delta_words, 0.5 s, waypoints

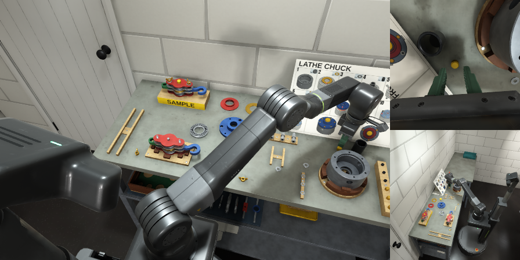R 522 863 680, 0 100 0, -67 0 -74, 32. Base. Camera 921, -5 75 67, 100 7 0

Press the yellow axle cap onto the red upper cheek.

R left 1 down 41 away 1 B500500500
